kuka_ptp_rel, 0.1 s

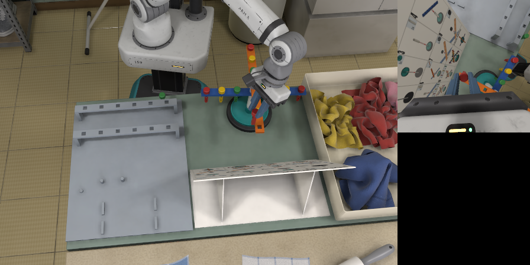R joints -47 31 70 -15 81 98, 518 400 260, 17 -20 -96, -75 -66 0, 21. Torso joints 470. Camera 1157 313 1208, -50 -6 -87, -13 99 1

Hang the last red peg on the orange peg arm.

PTP_REL {A1 -0.21, A2 0.60, A3 -0.50, A4 0.16, A5 0.11, A6 0.70}
GRIP(0.0)
